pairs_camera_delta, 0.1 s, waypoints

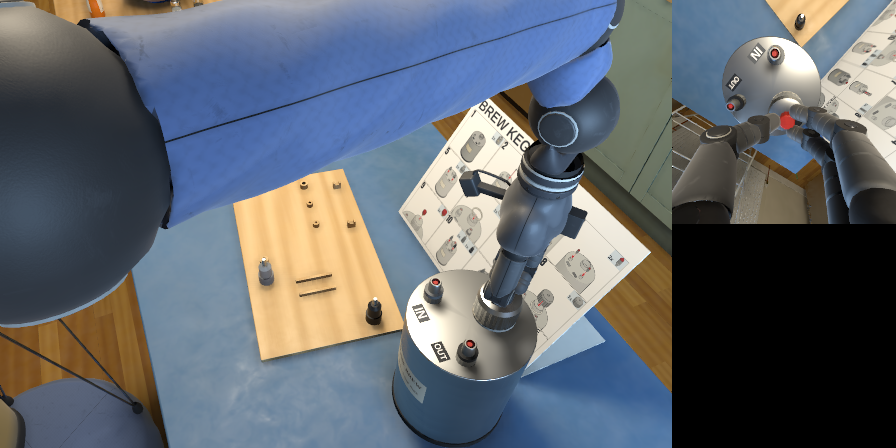R 215 76 693, -1 68 73, 53 -62 58, 9, tips 0 -16 176, 15 16 177, -15 14 178. Base. Camera 845, 0 -68 -73

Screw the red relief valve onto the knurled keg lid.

position x=-3 y=-1 z=+1 rotation rx=+0.0 ry=+26.7 rz=+28.8 grip=-9 thumb thumb_x=+0 thumb_y=+8 thumb_z=-3 index index_x=+0 index_y=-8 index_z=-3 middle middle_x=+0 middle_y=-6 middle_z=-2 | base forward=+0 left=+0 turn_left=+0.0
